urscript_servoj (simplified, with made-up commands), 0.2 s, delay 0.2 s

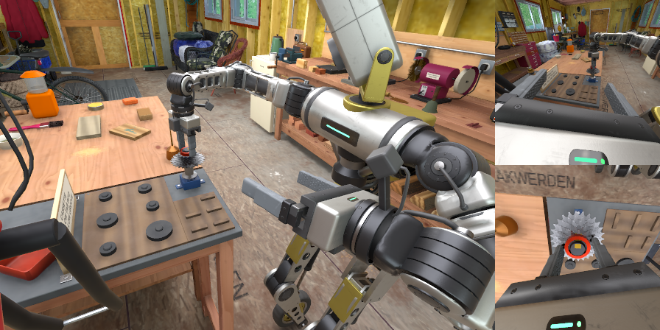R joints 102 79 -95 112 -85 95 -162, 375 -370 132, 0 0 -100, -26 96 0, 53. L joints 24 55 4 124 -54 60 -51, 374 155 324, 23 -97 -7, -94 -20 -27, 110. Torso joints 412. Base. Camera 573 421 549, -41 -76 -51, -89 46 2
right: servoj([1.7783, 1.3829, -1.6555, 1.9600, -1.4873, 1.6629, -2.8275])
right: rq_move(132)
left: servoj([0.4205, 0.9531, 0.0613, 2.1653, -0.9489, 1.0387, -0.8828])
left: rq_move(0)
set_torso([0.412])
set_base([0.000, 0.000, 0.0000])

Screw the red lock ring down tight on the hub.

right: servoj([1.7773, 1.3831, -1.6549, 1.9589, -1.4871, 1.6628, -2.7954])
right: rq_move(181)
left: servoj([0.4213, 0.9531, 0.0604, 2.1653, -0.9493, 1.0384, -0.8824])
set_base([0.000, 0.000, -0.0001])
